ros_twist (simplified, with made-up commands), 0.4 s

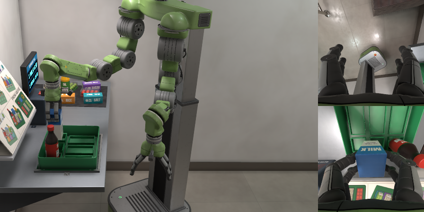R 559 -17 182, -1 -1 -100, 43 90 -1, 51, tips 18 -33 146, 18 34 146, -18 35 146, -18 -33 146. L 323 488 125, 0 0 -100, 79 -62 0, 126, tips 18 74 147, 18 -74 147, -18 -74 147, -18 74 147. Base. Camera 938 1430 968, -50 -75 -44, -85 52 8

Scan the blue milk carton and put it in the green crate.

right_twist: {linear: {x: 0.020, y: 0.053, z: -0.106}, angular: {x: 0.00, y: 0.00, z: 0.00}}
right_gripper: {position: 0.036}
right_thumb: {thumb_x: 0.000, thumb_y: 0.000, thumb_z: 0.000}
right_index: {index_x: 0.000, index_y: 0.000, index_z: 0.000}
right_middle: {middle_x: 0.000, middle_y: 0.000, middle_z: 0.000}
right_ring: {ring_x: 0.000, ring_y: 0.000, ring_z: 0.000}
left_twist: {linear: {x: 0.000, y: 0.001, z: 0.000}, angular: {x: 0.00, y: 0.00, z: 0.00}}
left_gripper: {position: 0.126}
left_thumb: {thumb_x: 0.000, thumb_y: 0.000, thumb_z: 0.000}
left_index: {index_x: 0.000, index_y: 0.000, index_z: 0.000}
left_middle: {middle_x: 0.000, middle_y: 0.000, middle_z: 0.000}
left_ring: {ring_x: 0.000, ring_y: 0.000, ring_z: 0.000}
cmd_vel: {linear: {x: 0.000, y: 0.000}, angular: {z: 0.000}}
